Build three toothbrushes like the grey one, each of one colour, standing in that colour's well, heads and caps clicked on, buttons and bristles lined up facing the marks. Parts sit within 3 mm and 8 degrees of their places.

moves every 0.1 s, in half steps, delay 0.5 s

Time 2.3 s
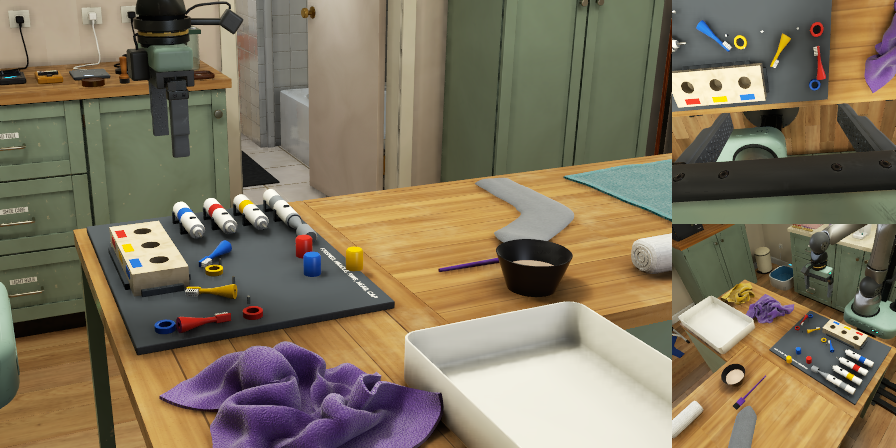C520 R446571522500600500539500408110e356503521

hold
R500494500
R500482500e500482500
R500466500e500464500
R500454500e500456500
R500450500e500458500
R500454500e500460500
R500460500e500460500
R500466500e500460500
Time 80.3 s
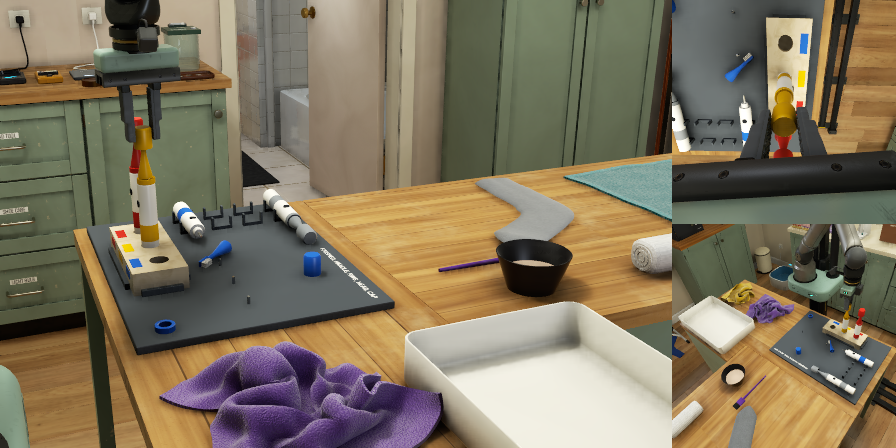C520 R429578556500600500412500452025e397504473

R500490500
hold
hold
R500498500
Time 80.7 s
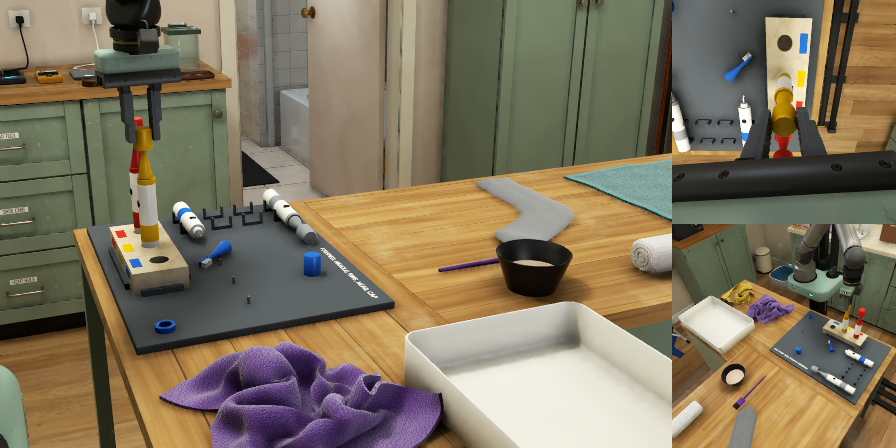C520 R429578556500600500412500452025e397504473

hold
hold
hold
R500504500
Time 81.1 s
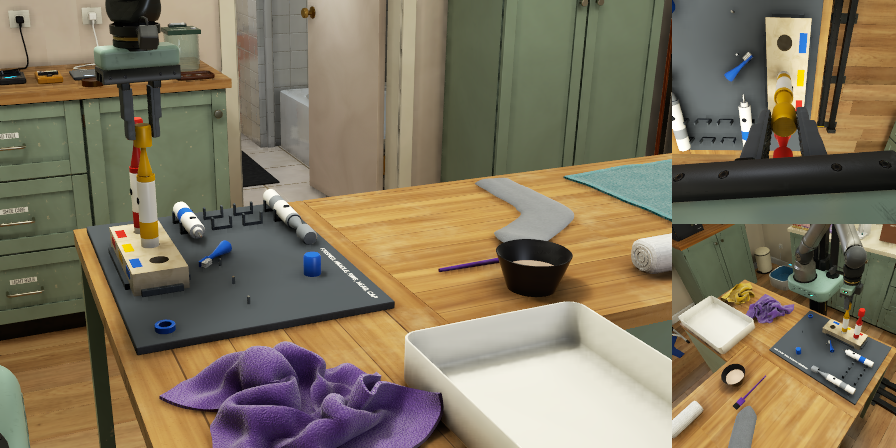C520 R429577556499600500412499452025e397504473

R500506500
R500506500
R500502500500500500515
hold
R500500500
hold
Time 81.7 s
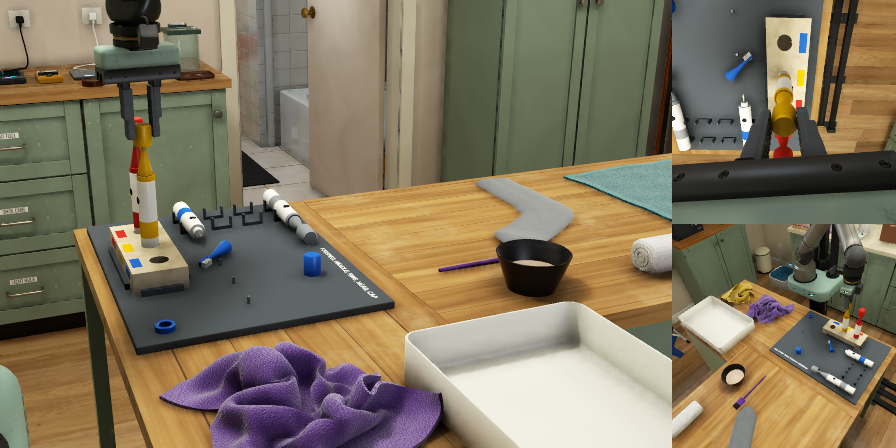C520 R429577556499600500412499452025e397504473

R500498500
R500486500502500500500
R504472502506502502500
R518462505514502507500
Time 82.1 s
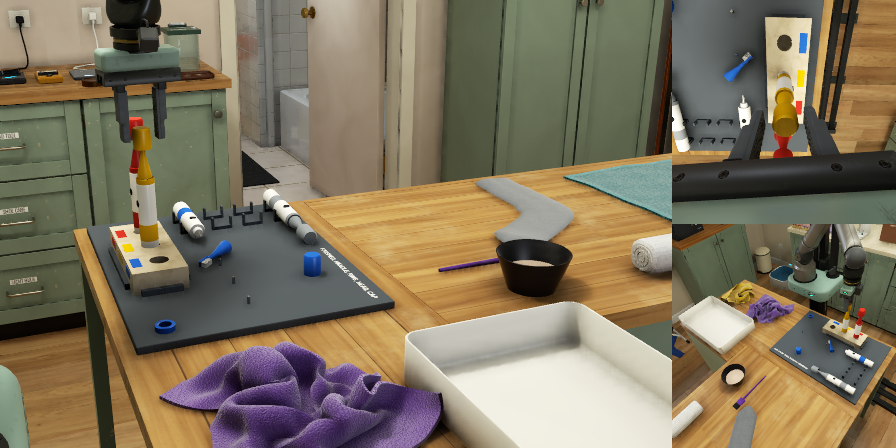C520 R429578556499600500412499452040e397504473

R535462512523502511500
R551480523529504516500
R556506533531504516500
R551534545531504516500
R539550550533504516500
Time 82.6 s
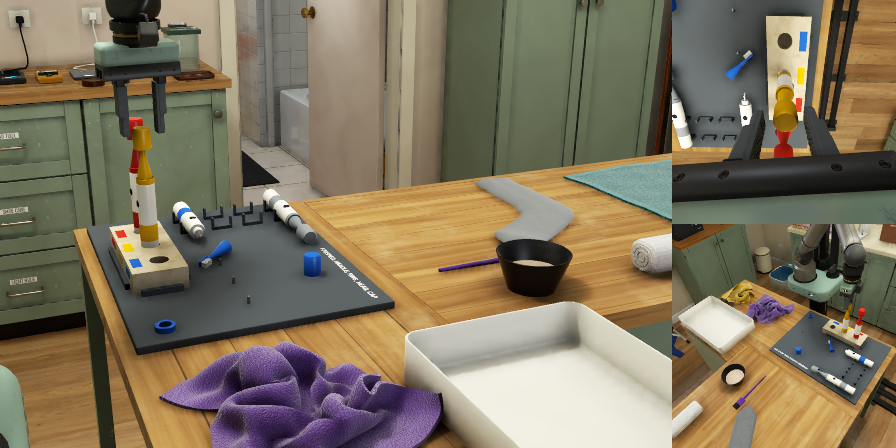C520 R429574557499600502412500452040e398503472

R523562555533504516500
R511568559533504514500
R499576558533504514500e528526528
R489578555533504514500
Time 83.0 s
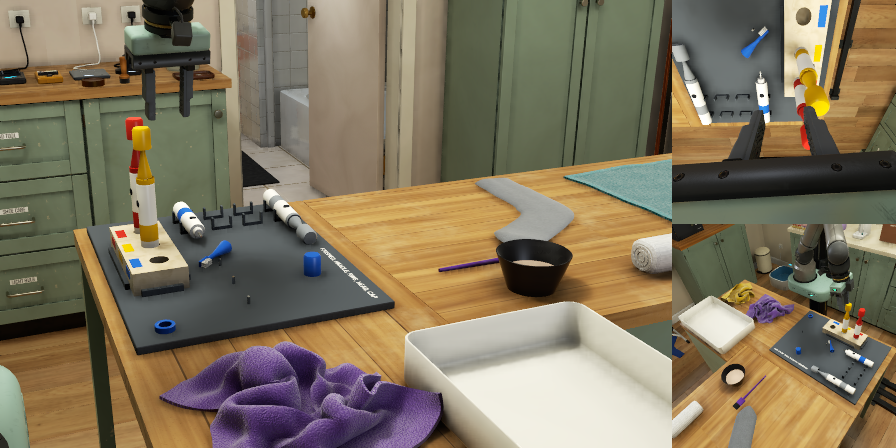C520 R439571561488597522411500454040e405501469

R481580553533504514500
R481582547531504514500
R482584537531504514500
R482580527531504512500e553542527
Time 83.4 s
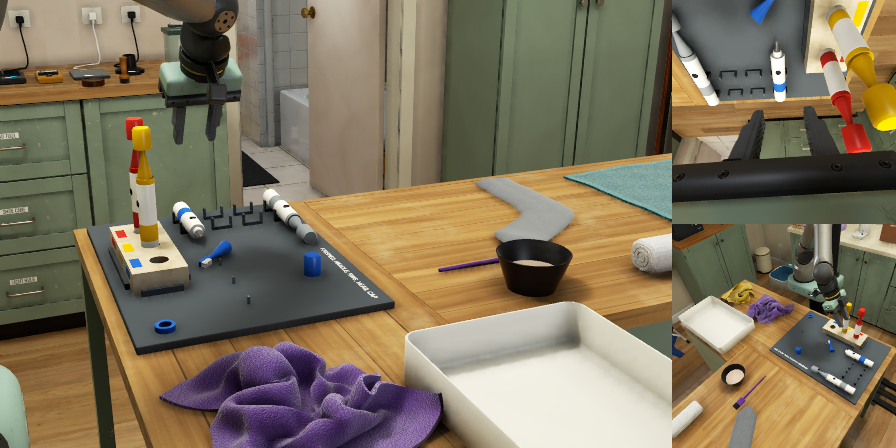C520 R445583574478586545410500457040e413504473

R489560515523502509500
R494538508514500507500
R498518502508500502500
hold
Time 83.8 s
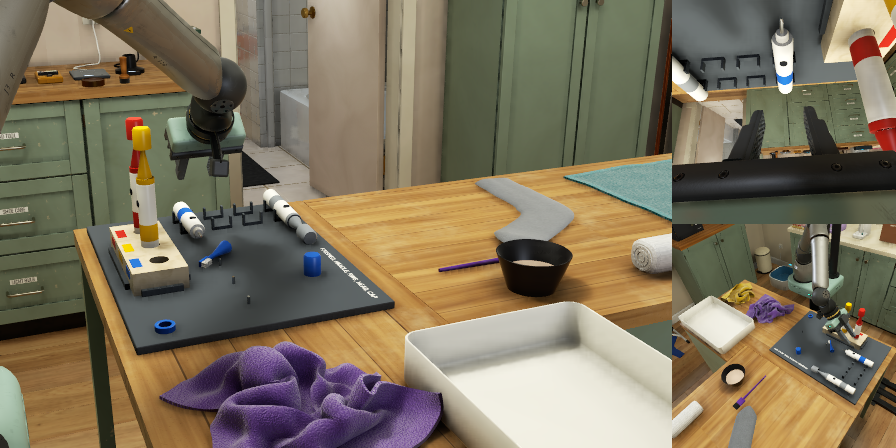C520 R442601585471570565408500460040e422511480

R498502500
hold
hold
hold
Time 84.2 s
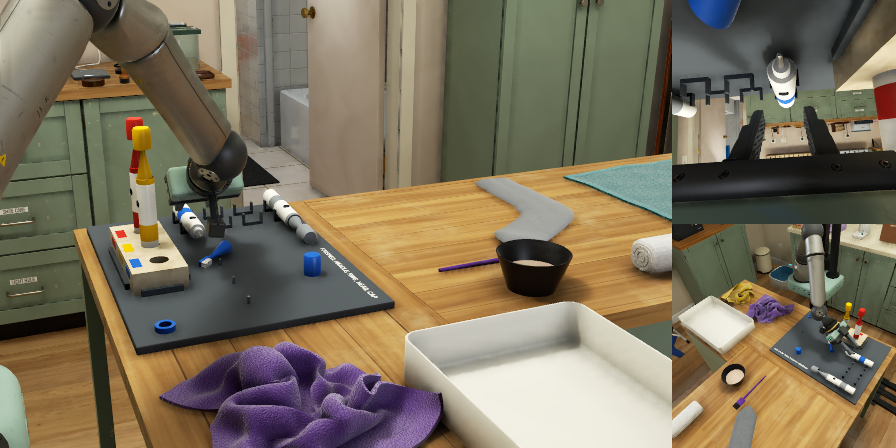C520 R440614589468555577408500462040e431519485

R498500502
hold
R498500500
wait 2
R500510500500500502500
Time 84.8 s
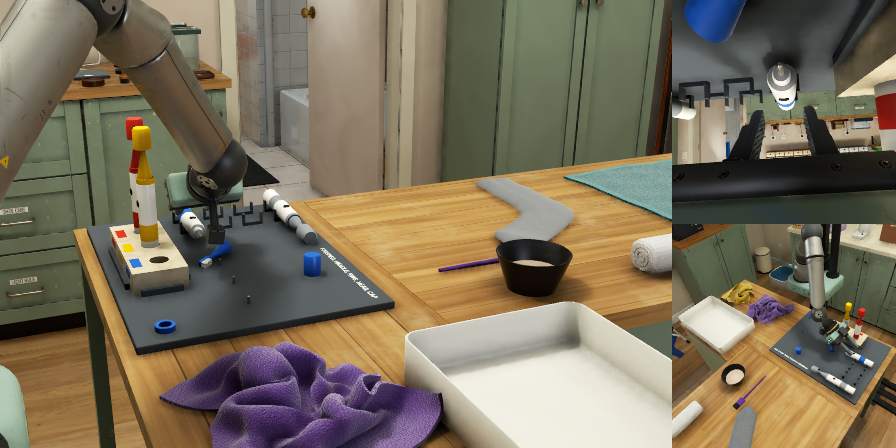C520 R440615589468555577408501461040e431520485

R500520500
R500532500
R500536500
R500532500
R500524500
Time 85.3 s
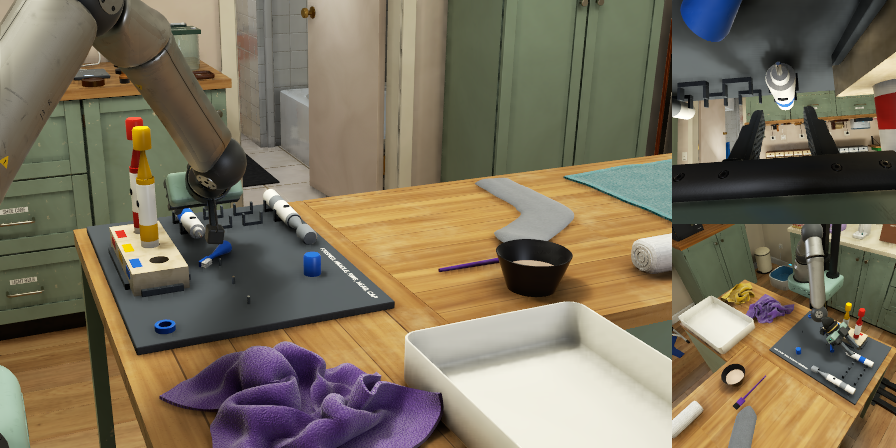C520 R440615589468555577408501461040e431520485

hold
R502504500
hold
R500500500500500500460
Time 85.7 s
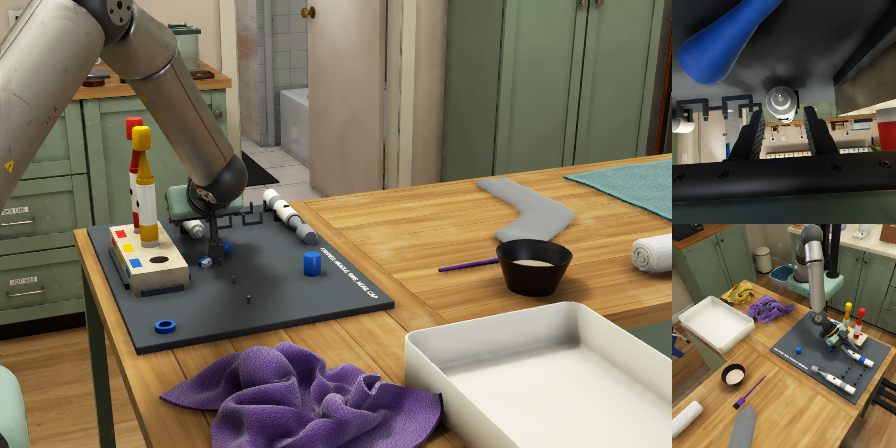C520 R440621589467554577408500461040e433523487

hold
hold
hold
hold
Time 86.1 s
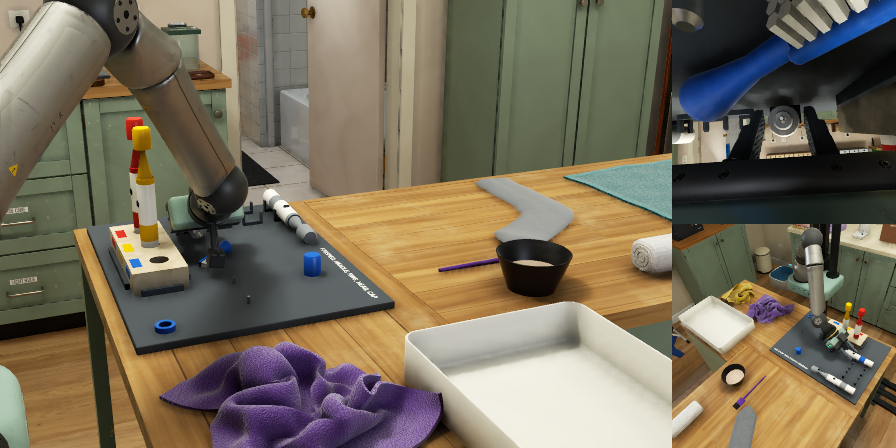C520 R440624589467554577408500461040e434525488

hold
hold
R502500500
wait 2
R504486498500502500500
R504470498498500498500
R506460494492492496500
R507462490484482493500
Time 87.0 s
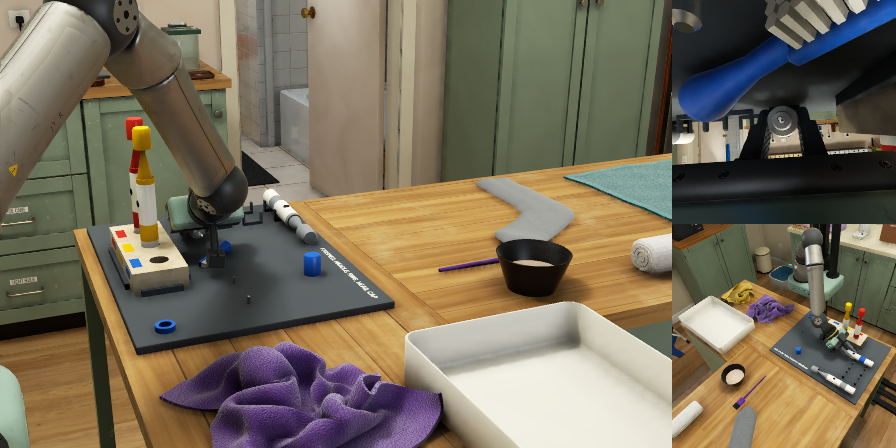C520 R440624589467554577408500461026e434525488

R515464483478476491500
R521468477479474487500
R526472473479474487500
R530474470479474485500
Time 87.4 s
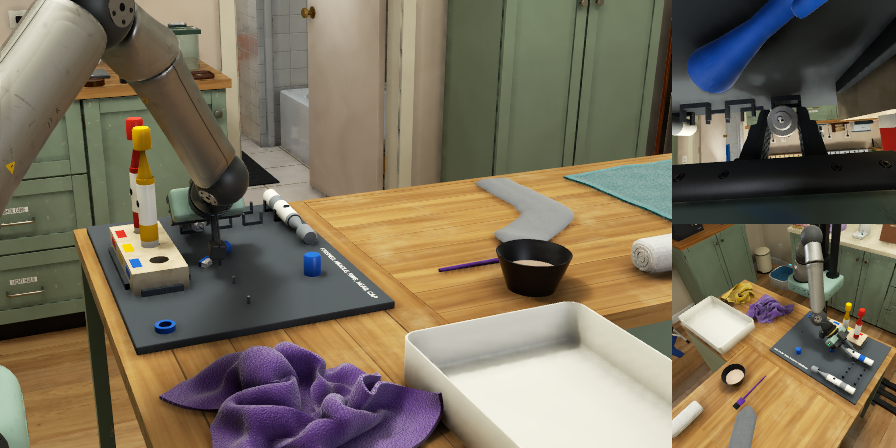C520 R440619588466557575409500459026e433522486

R530474468479474485500
R530474466481474485500
R530476466483474483500
R530474464483474481500
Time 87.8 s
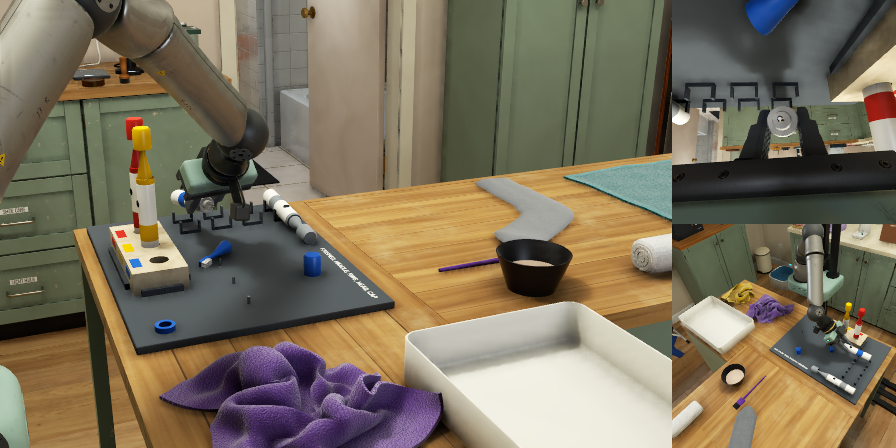C520 R444612585460569560417500445026e430520485

R528474462483474481500e488498503
R526474461485474481500e486498503
R524474461487474479500
R522474459487474479500
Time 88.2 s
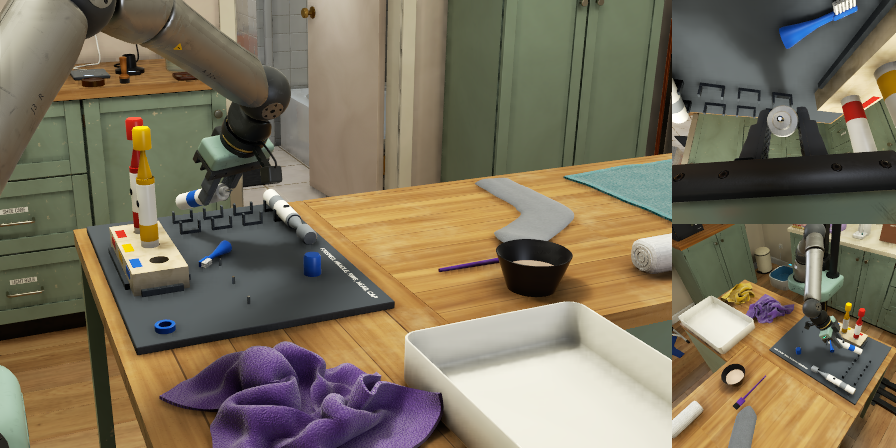C520 R451607577460582540429500429026e429520486

R516474459487474479500
R512474459489474477500
R504474458489474477500
R500476460491474477500
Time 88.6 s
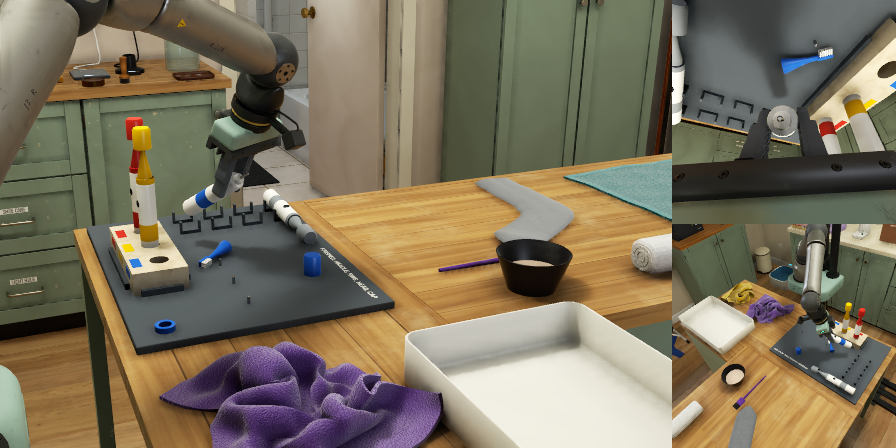C520 R457601569467592522445500416026e426519486

R494478462491474475500
R486478463493474476500
R478480467495474476500
R474484470495474476500
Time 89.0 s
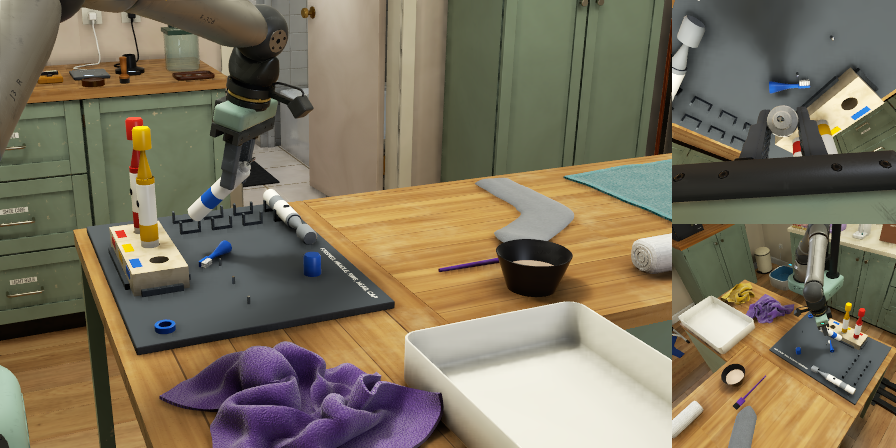C520 R461595559480598509463501407026e422515484

R469488474498474474500
R467490478500474474500
R463492482499474476500
R463496484499476476500
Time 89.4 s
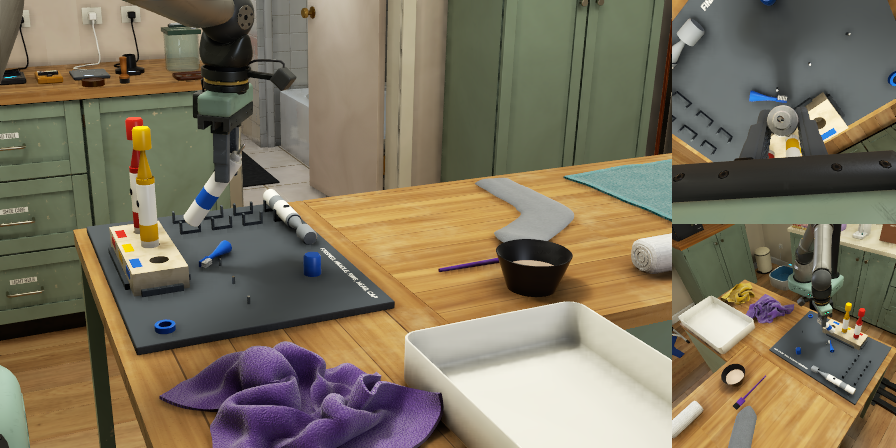C520 R459590551498600501483501402026e414508478

R461500486501476476500
R459502490503474476500
R460506494505474474500
R464510496507474476500
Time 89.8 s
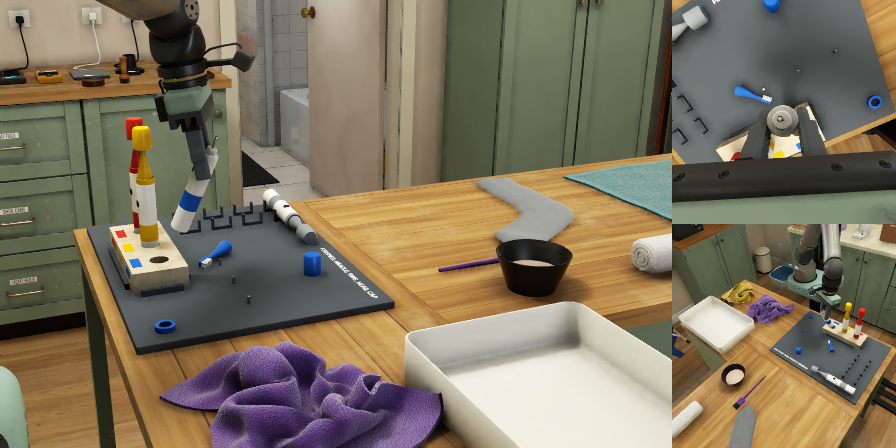C520 R452588546517598502503501400026e405501469

R468516498507474476500
R476520501507478478500
R486518501505484484500
R496514500505488490500
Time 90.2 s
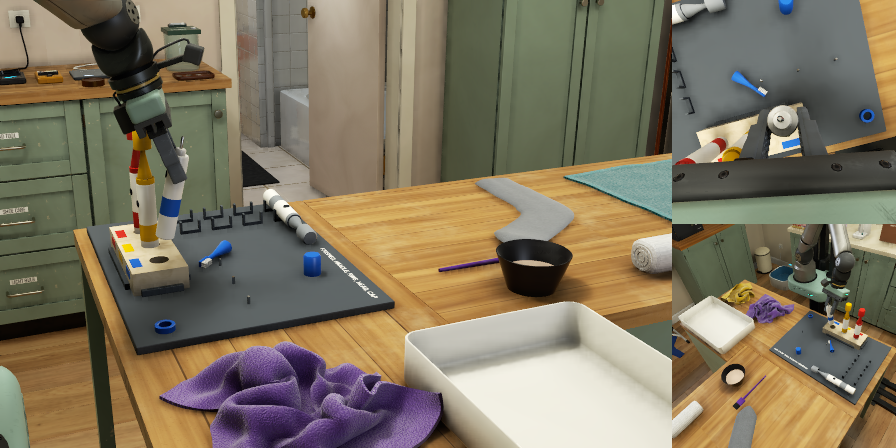C520 R443588543535593509523501403026e397496461

R498508500
hold
hold
R498506500498500500500
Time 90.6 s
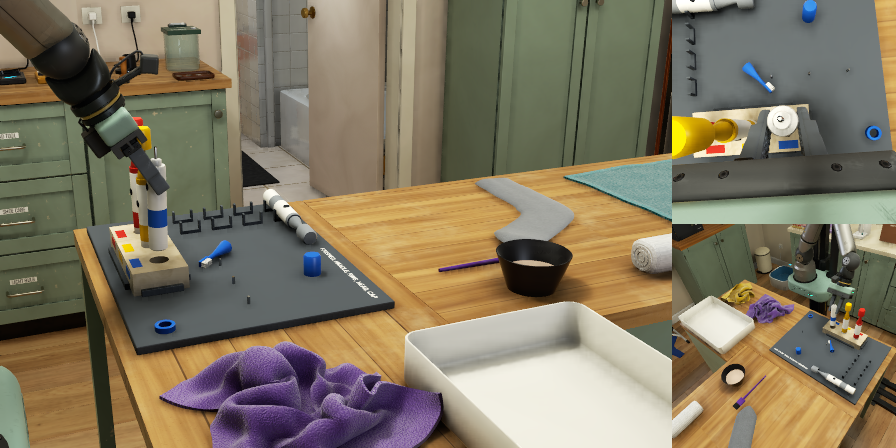C520 R437592543547585521540501408026e391494455

R496512500
R498518502
R500522500
R500524500
R500524500
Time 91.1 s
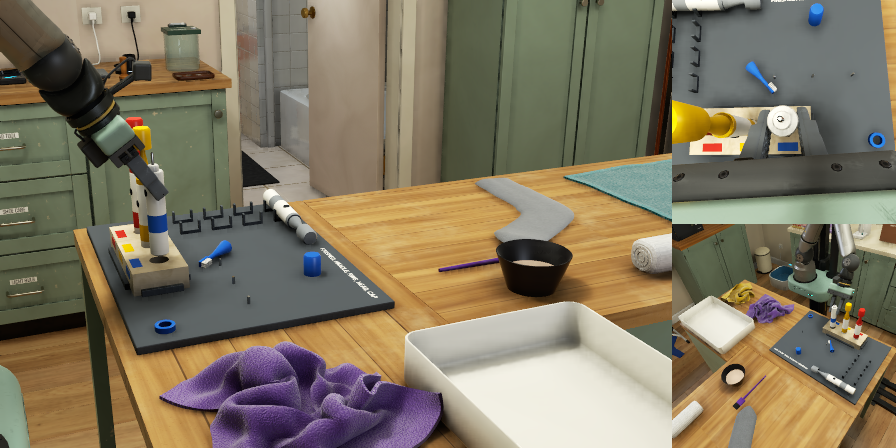C520 R437593543549584525544501410026e389494455

R500522500
R500518500
hold
R500502498
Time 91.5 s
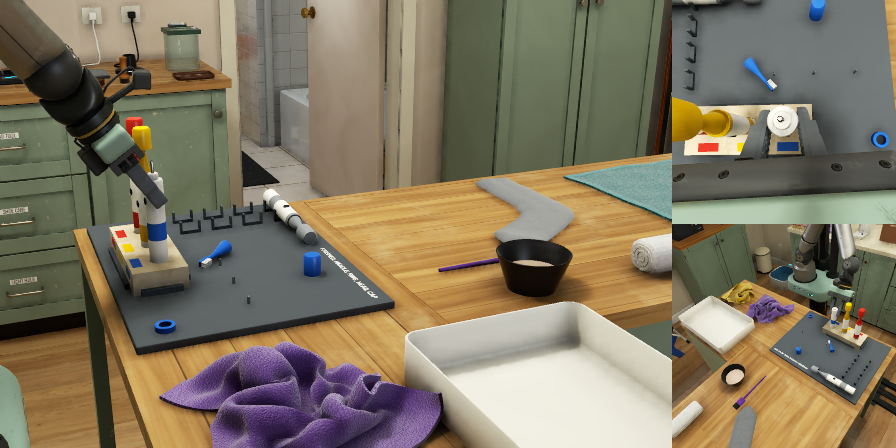C520 R436597543549584524544500410026e388496457

hold
hold
R500500502500500500515
hold
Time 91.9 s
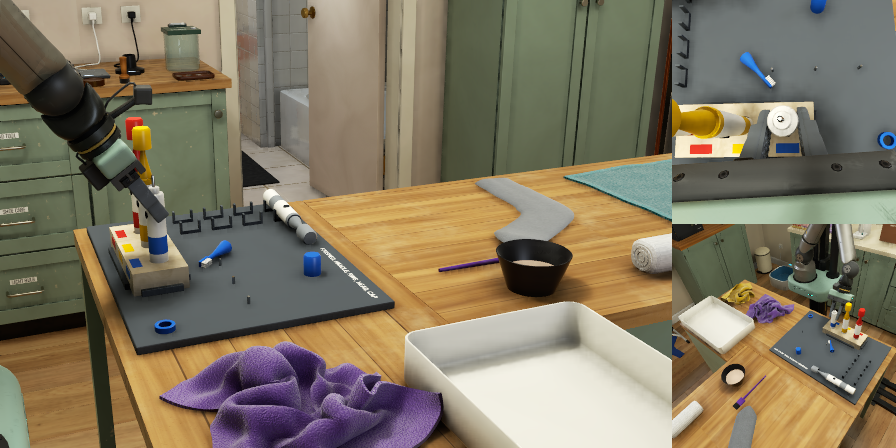C520 R436602543549584524544500410026e387497460

R500500500
hold
R498498498
R492488496500498500500
